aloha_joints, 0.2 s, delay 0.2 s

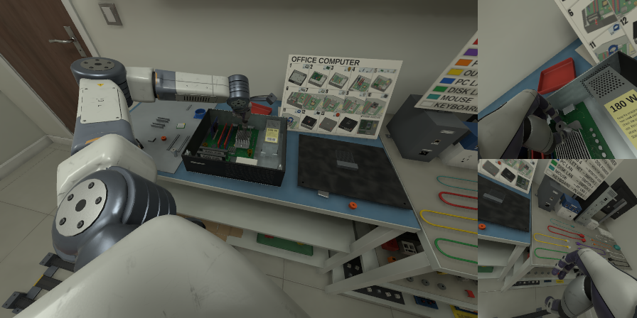R joints 120 78 -102 139 75 -79 63, 421 -270 186, 0 0 -100, 100 0 0, 37, tips 15 20 124, 24 73 125, 6 73 125, -10 40 66, -22 39 60. L joints 110 76 -119 109 55 -68 80, 536 453 64, 0 -1 -100, -79 -61 1, 5, tips 15 -33 124, 15 -61 125, 7 -45 63, -10 -43 56, -22 -42 51. Torso joints 597. Base. Head 45 48. Camera 105 56 507, 47 48 -74, 71 -70 0
[1.916, 1.326, -2.084, 1.900, 0.955, -1.194, 1.396, 0.05, 0.015, -0.033, 0.124, 0.015, -0.061, 0.125, 0.007, -0.045, 0.063, -0.010, -0.043, 0.056, -0.022, -0.042, 0.051, 2.102, 1.364, -1.787, 2.430, 1.306, -1.380, 1.093, 0.39, 0.015, 0.020, 0.124, 0.024, 0.073, 0.125, 0.006, 0.073, 0.125, -0.010, 0.040, 0.066, -0.022, 0.039, 0.060, 0.597, 0.000, 0.000, 0.000, 0.789, 0.837]

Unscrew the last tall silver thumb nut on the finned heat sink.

[1.815, 1.018, -2.020, 1.651, 1.191, -1.740, 2.275, 0.00, 0.018, -0.047, 0.119, 0.017, -0.047, 0.120, 0.007, -0.045, 0.063, -0.010, -0.042, 0.057, -0.021, -0.042, 0.051, 2.100, 1.364, -1.787, 2.431, 1.304, -1.379, 1.095, 0.39, 0.015, 0.020, 0.124, 0.024, 0.073, 0.125, 0.006, 0.073, 0.125, -0.010, 0.040, 0.065, -0.021, 0.039, 0.059, 0.597, 0.000, 0.000, 0.000, 0.787, 0.837]
